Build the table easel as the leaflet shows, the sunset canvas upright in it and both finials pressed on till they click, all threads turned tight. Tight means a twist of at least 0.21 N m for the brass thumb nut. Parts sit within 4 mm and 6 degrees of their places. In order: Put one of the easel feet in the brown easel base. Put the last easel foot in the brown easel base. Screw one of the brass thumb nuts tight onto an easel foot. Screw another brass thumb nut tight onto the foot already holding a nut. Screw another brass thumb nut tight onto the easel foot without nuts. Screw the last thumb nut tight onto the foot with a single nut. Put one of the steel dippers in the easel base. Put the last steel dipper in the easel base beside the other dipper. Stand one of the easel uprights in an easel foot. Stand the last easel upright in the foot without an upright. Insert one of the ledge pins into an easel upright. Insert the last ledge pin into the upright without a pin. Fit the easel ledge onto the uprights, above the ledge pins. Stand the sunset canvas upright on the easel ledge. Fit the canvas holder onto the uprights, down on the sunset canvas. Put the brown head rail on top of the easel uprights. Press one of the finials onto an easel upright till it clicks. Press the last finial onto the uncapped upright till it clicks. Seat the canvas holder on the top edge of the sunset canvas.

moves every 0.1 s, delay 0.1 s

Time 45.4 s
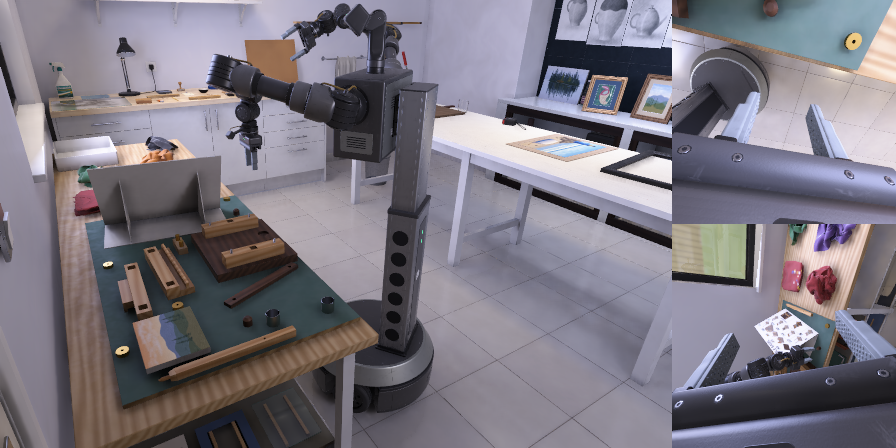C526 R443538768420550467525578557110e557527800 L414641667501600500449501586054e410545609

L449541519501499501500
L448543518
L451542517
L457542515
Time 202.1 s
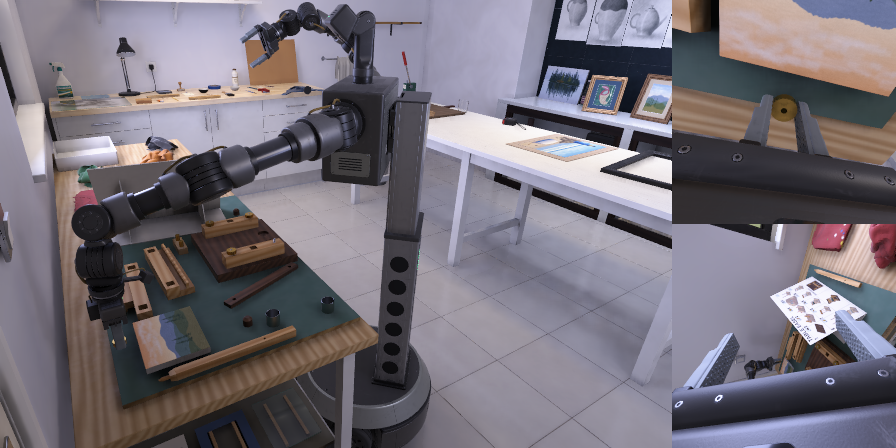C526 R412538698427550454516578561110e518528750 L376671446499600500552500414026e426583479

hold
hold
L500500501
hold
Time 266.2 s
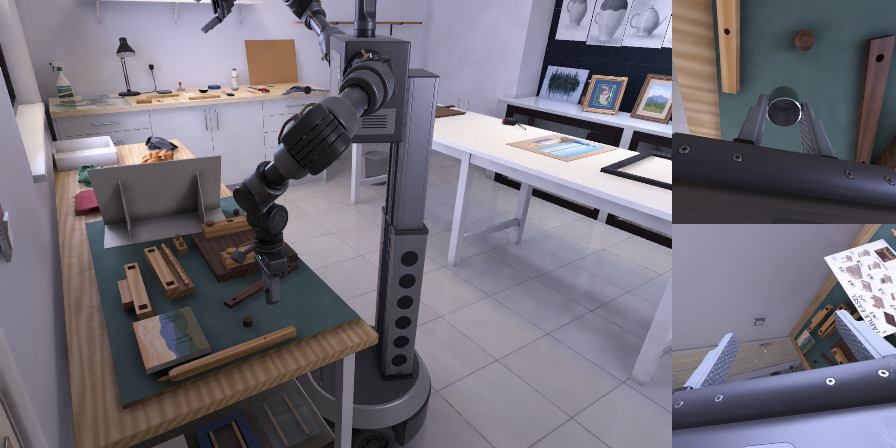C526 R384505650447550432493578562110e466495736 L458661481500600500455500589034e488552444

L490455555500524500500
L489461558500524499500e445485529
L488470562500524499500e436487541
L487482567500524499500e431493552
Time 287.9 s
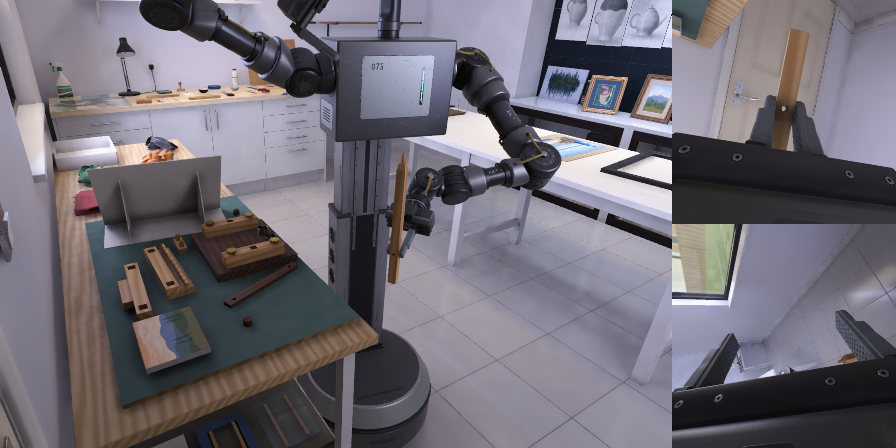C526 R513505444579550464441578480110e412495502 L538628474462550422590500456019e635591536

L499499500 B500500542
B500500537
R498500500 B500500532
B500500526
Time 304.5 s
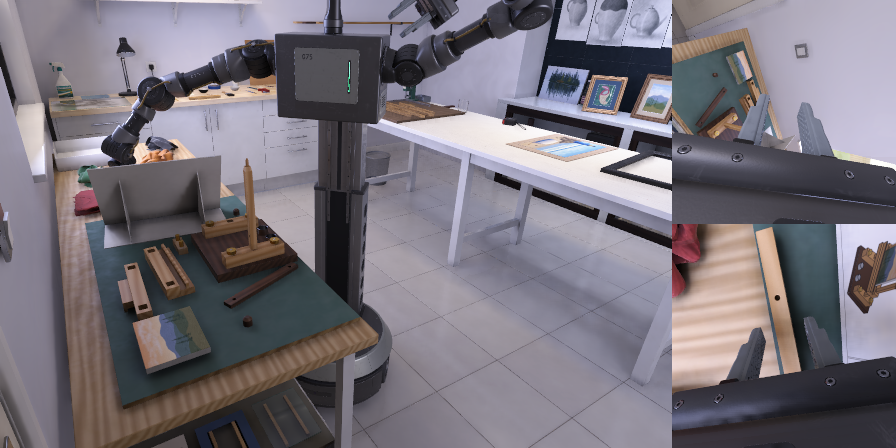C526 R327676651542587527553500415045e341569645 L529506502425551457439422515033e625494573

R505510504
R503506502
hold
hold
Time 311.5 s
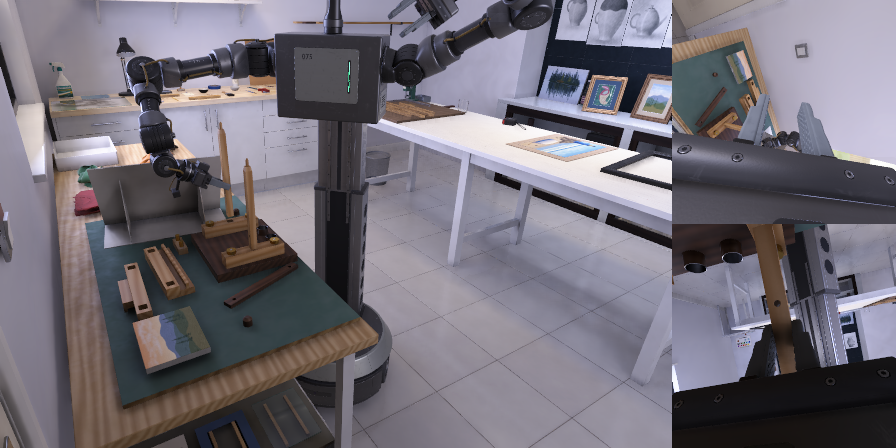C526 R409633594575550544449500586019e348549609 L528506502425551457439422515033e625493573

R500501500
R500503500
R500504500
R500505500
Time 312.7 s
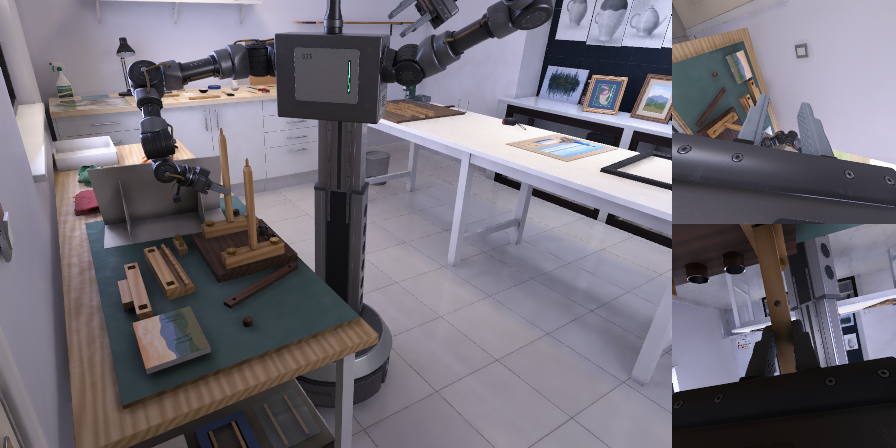C526 R408638594574550544449500586019e349552608 L528506502425551457439422515033e625493573

R500506500
R500505500
R500504500
hold
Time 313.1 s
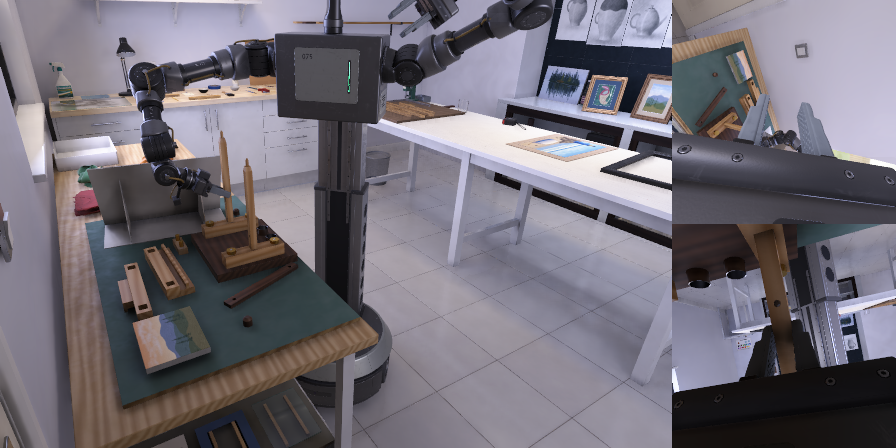C526 R408640594574550544449500586019e350553607 L528506503425551457439422515033e625493573

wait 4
R500500501
R499500501
hold
hold
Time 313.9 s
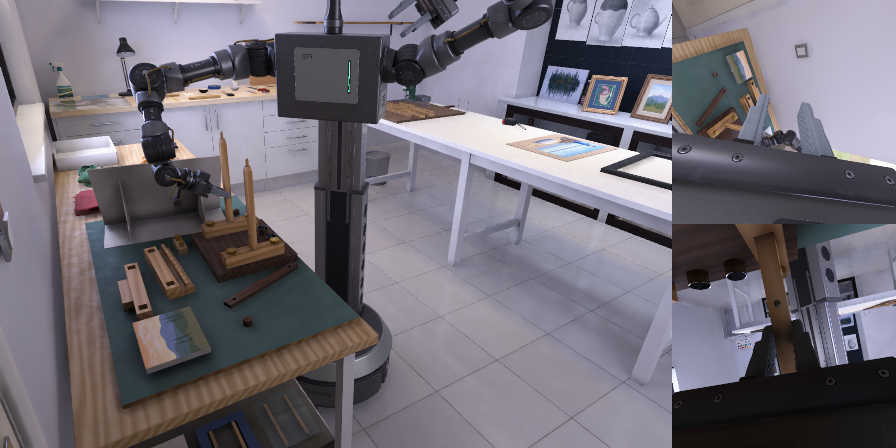C526 R408640594574550544449500586019e350553607 L529506502425551457439422515033e625493573

R500500501
L500500500
hold
R500503501
R500507501
R500512501
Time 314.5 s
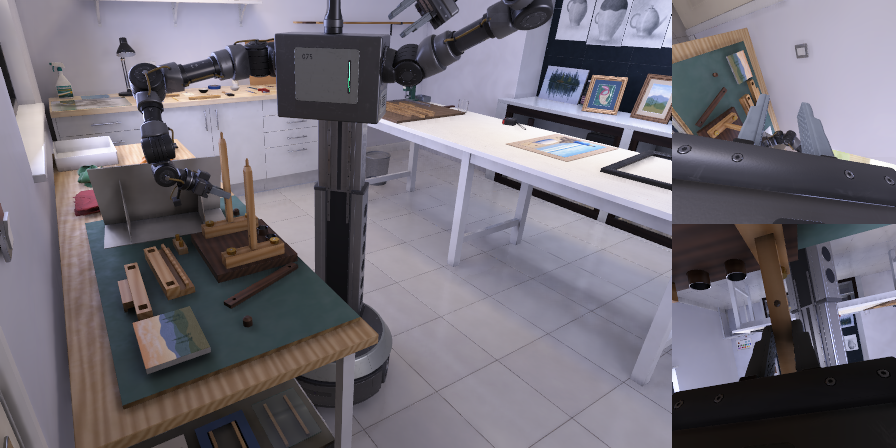C526 R408641594574550544449501586019e350554607 L529507502425551457439422515033e625493573

R500514500
R500514500
R500511500
R500507501
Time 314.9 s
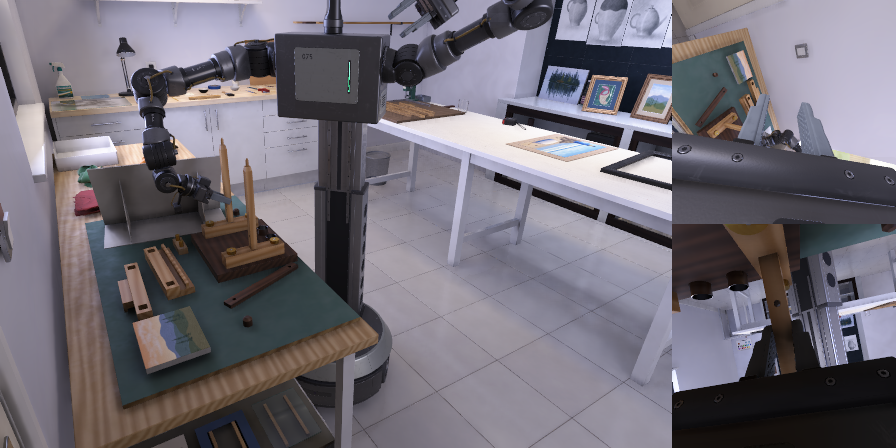C526 R408646594574550544449500586019e352557605 L529507502425551457439422515033e625493573

R500504501
R500502501
hold
hold
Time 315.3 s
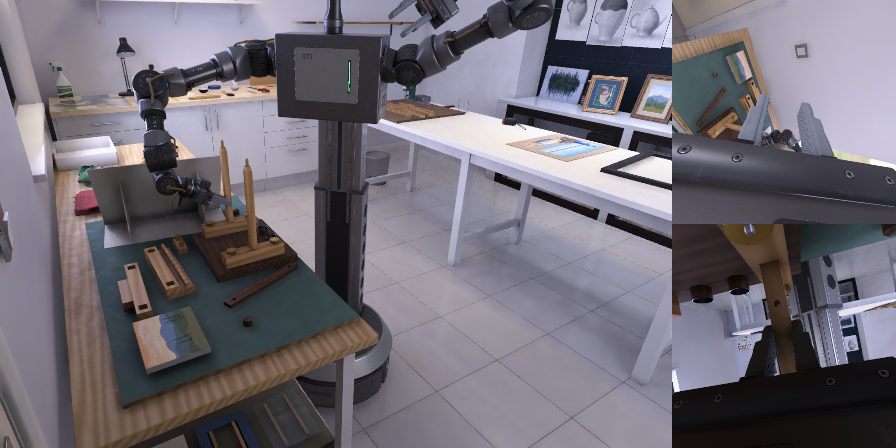C526 R408647594574550544449500586019e352558605 L529506502425551457439422515033e625493573

hold
R500500500
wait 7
R500500500500500500515
hold
hold
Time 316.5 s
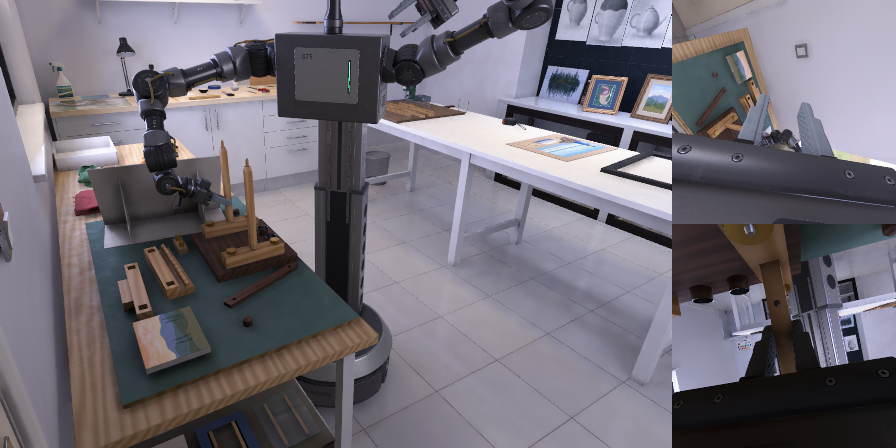C526 R408647594574550544449500586026e352558605 L529507502425551457439422515033e625493573

hold
R499499500
R495498498
R490495495
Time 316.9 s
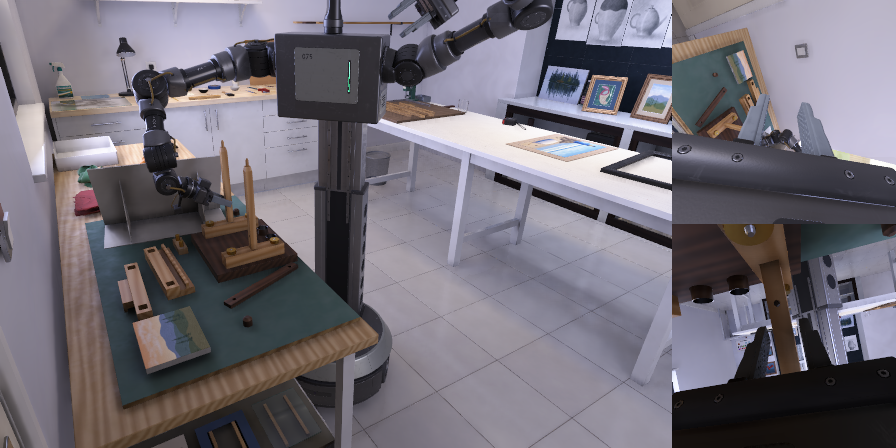C526 R408647594574550544449500586034e352558604 L529507502425551457439422515033e625493573

R483490490
R479486487e502492491
R481487488e503493492
R486491492e503496494
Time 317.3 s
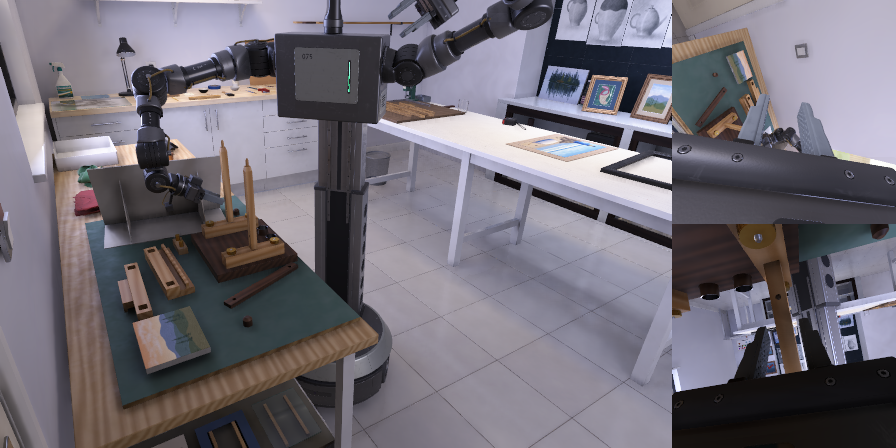C526 R401643590574550544449500586034e353555602 L529507502425551457439422515033e625493573

R493495496
hold
hold
hold
hold
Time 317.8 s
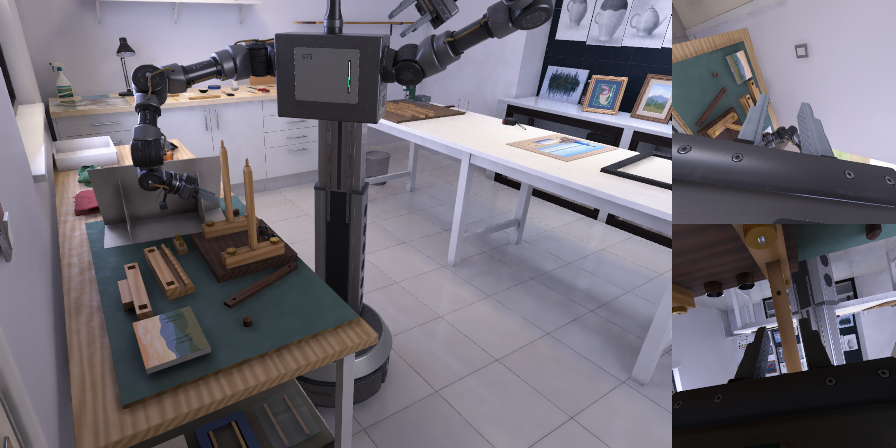C526 R399641589574550544449500586034e354554601 L529506502425551457439422515033e625493573

R497500498503501504506
R493501496506502510500
R487502493511504518500
R483503490514506525500
R480503487516508531500
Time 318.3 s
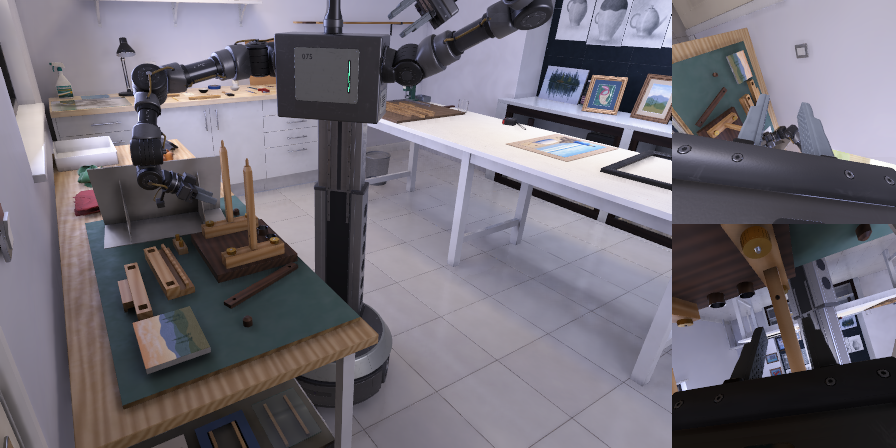C526 R397642587569555546452488587040e355553599 L528506502425551457439422515033e625493573

R478503486516509533500
R477503486515511535500
R476502486513512535500
R477503486511513536500
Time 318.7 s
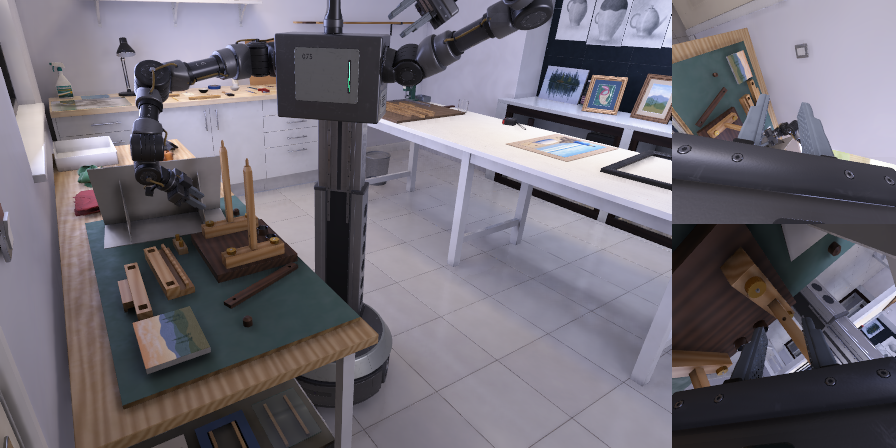C526 R387643582546572552479452585040e361549591 L529507502425551457439422515033e625493573

R477505487509513536500
R480510488506514536500e516497484
R483514490504515536500e517497484
R485519492501516536500e516501485
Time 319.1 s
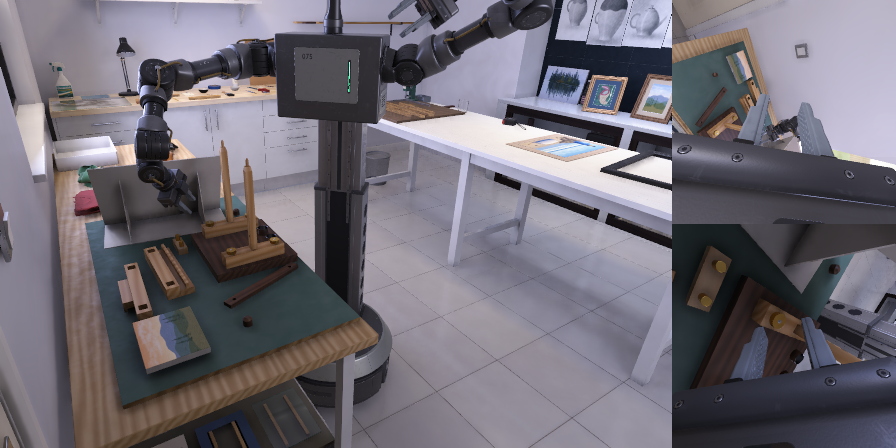C526 R380645577523581555515442580040e366548586 L528507502425551457439422515033e625493573

R487521494499516536500
R488522494497517535500
R488523494495517535500
R487523495493516534500
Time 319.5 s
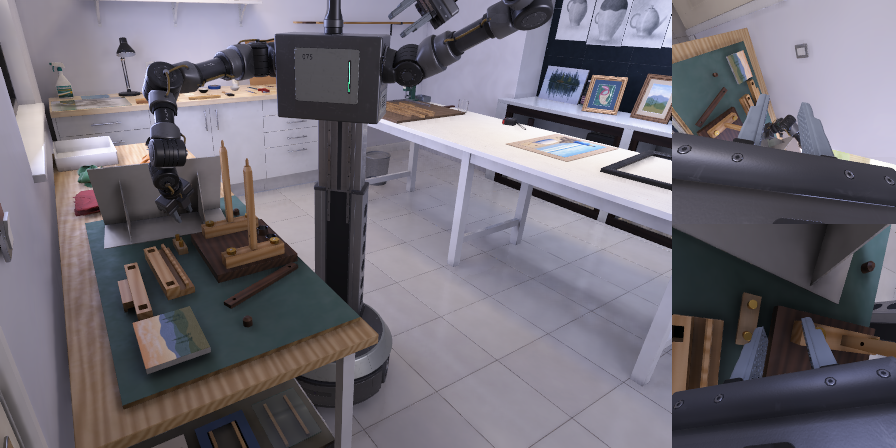C526 R375652574495585553555458572040e372551581 L529506502425551457439422515033e625494573

R488523497492514531500
R489524501493511524500
R489525506494508516500
R490522508497504509500
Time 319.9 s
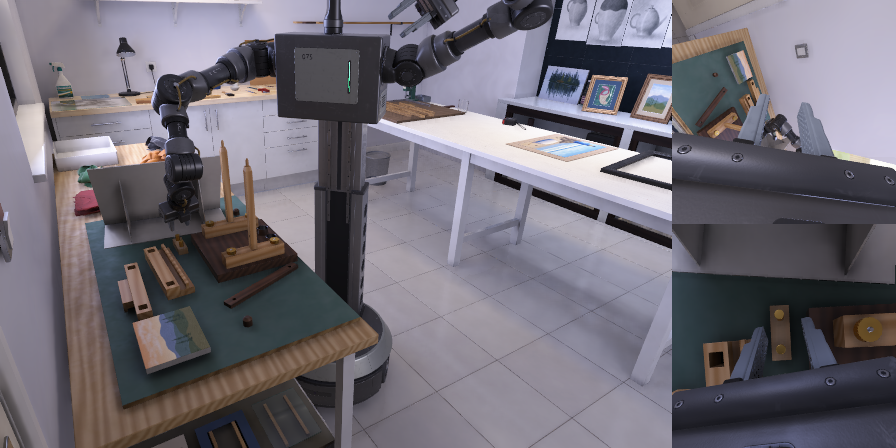C526 R370662573470582548580494560040e379561578 L529507502425551457439422515033e625494573

R492516508
R496509505
hold
hold
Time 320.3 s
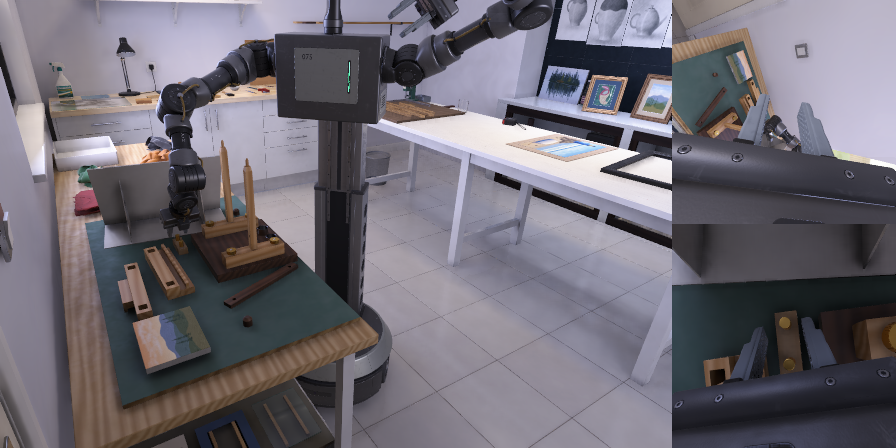C526 R367668576466582547581500559040e380565579 L528506502425551457439422515033e625494573

hold
R499502501
R498505503499500500500
R496509507
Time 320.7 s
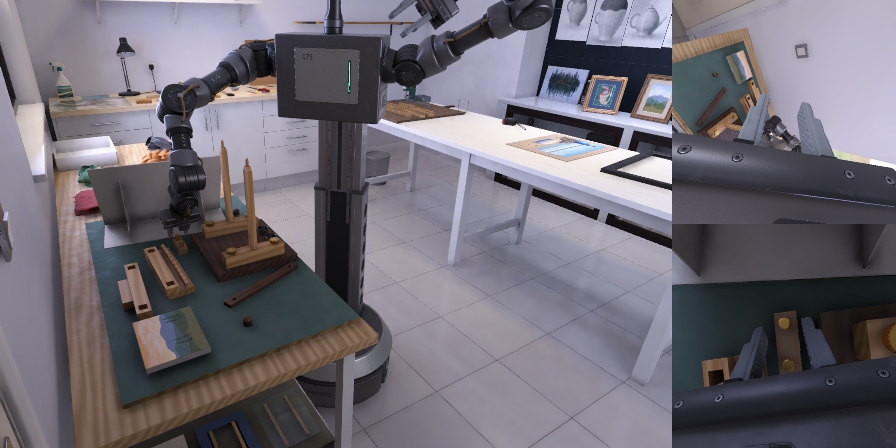C526 R367668576466582547581500559040e380565579 L529507502425551457439422515033e625494573

R495512508
R495511508
R496509505
hold
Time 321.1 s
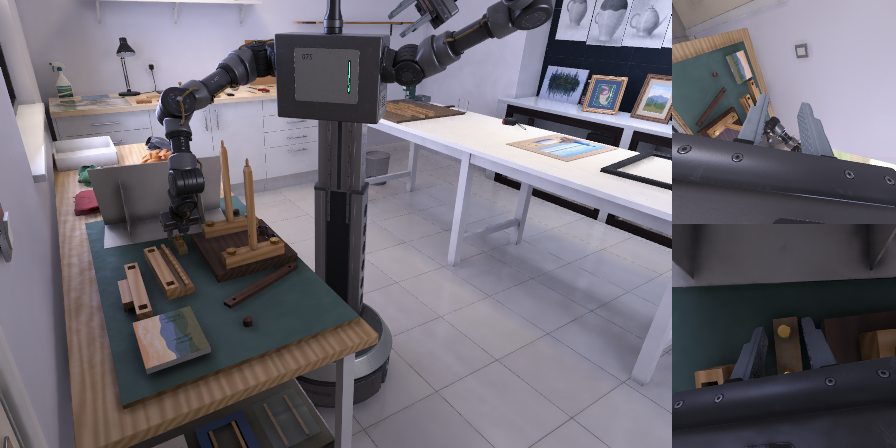C526 R365673579466582546581500559040e378568581 L528506502425551457439422515033e625494573

hold
hold
R500500500500500500460
hold
hold
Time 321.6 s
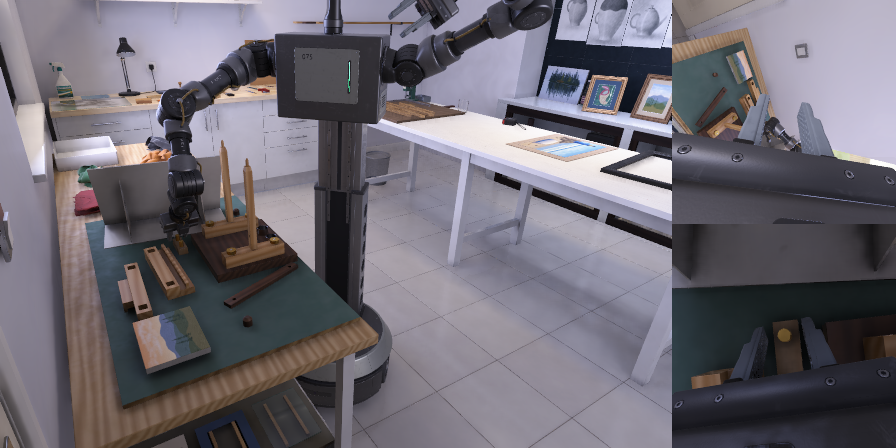C526 R365673579466582546581500559040e378568581 L529507502425551457439422515033e625494573

hold
hold
hold
R500499500
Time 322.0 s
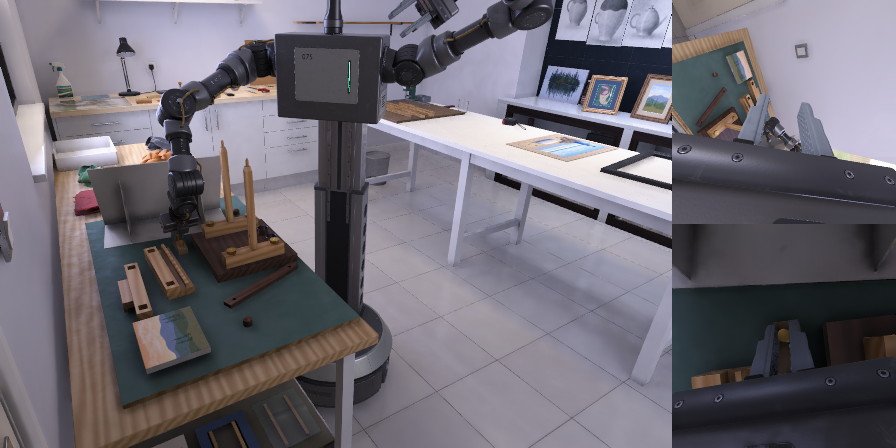C526 R365673579466582546581500559012e378568581 L529507502425551457439422515033e625494573

R500497500
R500493500
R500488501
R500485501e494485499
R500483500
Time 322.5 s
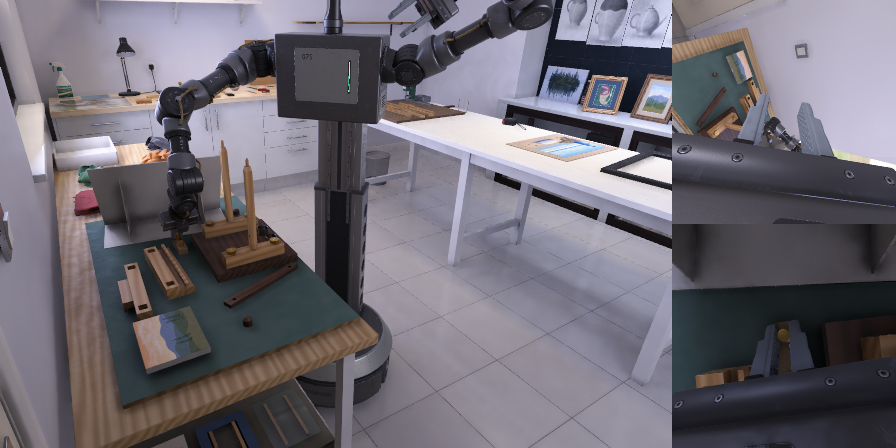C526 R365671579466582546581500559012e377566581 L529507502425551457439422515033e625494573

R500483500
R500484501
R500487501
R500490500
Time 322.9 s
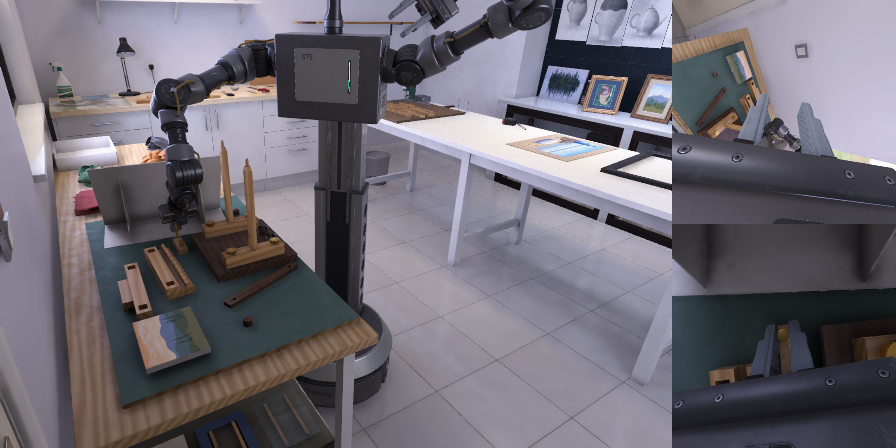C526 R365664579466582546581500559012e374560581 L529507502425551457439422515033e625494573

R500493500
R500497500
hold
hold
